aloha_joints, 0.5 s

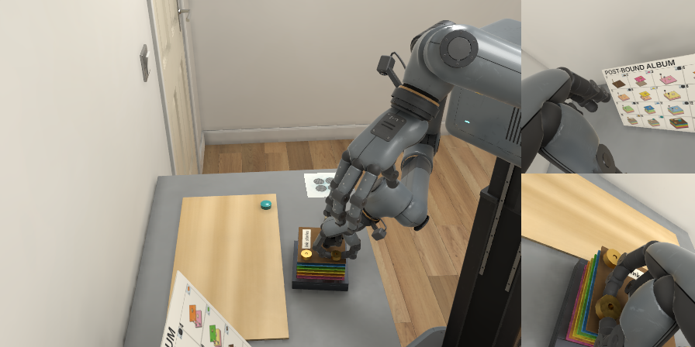R joints -14 12 -37 116 -36 -96 87, 395 -185 937, 1 2 -100, 55 -83 -1, 9, tips 16 28 108, 25 62 109, 6 45 64, -14 43 57. L joints 98 57 -64 86 -102 85 -129, 604 60 1367, 0 0 -100, -100 0 0, 96, tips 17 13 122, 29 -106 123, 6 -107 125, -18 -107 121. Torso joints 819. Base. Camera 1103 477 1858, -49 -66 -58, -79 61 -3
[1.716, 0.995, -1.123, 1.503, -1.789, 1.477, -2.255, 1.00, 0.017, 0.013, 0.122, 0.029, -0.106, 0.123, 0.006, -0.107, 0.125, -0.018, -0.107, 0.121, -0.251, 0.201, -0.652, 2.026, -0.622, -1.683, 1.513, 0.10, 0.016, 0.028, 0.108, 0.025, 0.062, 0.109, 0.006, 0.045, 0.064, -0.014, 0.043, 0.057, 0.819, 0.000, 0.000, 0.000]

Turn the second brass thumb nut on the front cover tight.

[1.718, 0.993, -1.123, 1.499, -1.788, 1.479, -2.257, 1.00, 0.017, 0.013, 0.122, 0.029, -0.106, 0.123, 0.006, -0.107, 0.125, -0.018, -0.107, 0.121, -0.308, 0.585, -0.647, 2.232, -0.282, -1.259, 1.052, 0.15, 0.015, 0.023, 0.107, 0.025, 0.067, 0.108, 0.006, 0.045, 0.064, -0.013, 0.043, 0.056, 0.818, 0.000, 0.000, 0.000]
